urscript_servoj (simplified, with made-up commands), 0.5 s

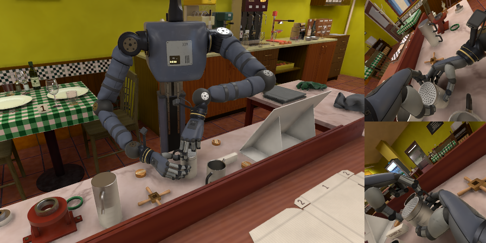R joints 3 30 -31 87 127 -25 -21, 482 -71 58, 2 98 -21, 100 -3 0, 56, tips 14 11 124, 21 82 125, 4 82 125, -13 79 122, -28 78 110. L joints 63 20 -90 102 36 -63 52, 483 -57 104, -2 2 -100, -79 61 2, 57, tips 15 -9 125, 24 -81 125, 6 -82 125, -10 -40 60, -21 -40 54. Torso joints 730. Base. Camera 1258 -274 611, -88 22 -42, 25 97 -1
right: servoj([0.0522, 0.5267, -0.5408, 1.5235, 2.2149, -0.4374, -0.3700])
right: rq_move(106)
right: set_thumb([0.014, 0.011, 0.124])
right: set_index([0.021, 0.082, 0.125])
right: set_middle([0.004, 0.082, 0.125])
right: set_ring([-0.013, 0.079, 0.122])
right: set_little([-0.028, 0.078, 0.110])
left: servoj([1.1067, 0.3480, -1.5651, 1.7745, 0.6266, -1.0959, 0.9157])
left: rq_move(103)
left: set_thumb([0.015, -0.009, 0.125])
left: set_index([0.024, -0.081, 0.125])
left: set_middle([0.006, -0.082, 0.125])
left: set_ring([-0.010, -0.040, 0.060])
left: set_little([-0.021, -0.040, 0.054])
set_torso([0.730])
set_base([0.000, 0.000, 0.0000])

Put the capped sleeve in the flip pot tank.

right: servoj([0.1721, 0.5317, -0.5769, 1.3943, 2.2271, -0.6622, -0.3766])
right: rq_move(146)
right: set_thumb([0.017, 0.039, 0.119])
right: set_index([0.021, 0.066, 0.123])
right: set_middle([0.004, 0.074, 0.124])
right: set_ring([-0.013, 0.075, 0.121])
left: servoj([1.2732, 0.3688, -1.6915, 1.5560, 1.4878, -0.7323, -0.3116])
left: rq_move(143)
left: set_thumb([0.016, -0.036, 0.121])
left: set_index([0.023, -0.068, 0.123])
left: set_middle([0.006, -0.069, 0.122])
left: set_ring([-0.010, -0.040, 0.058])
left: set_little([-0.021, -0.041, 0.052])
set_base([0.000, 0.000, -0.0003])
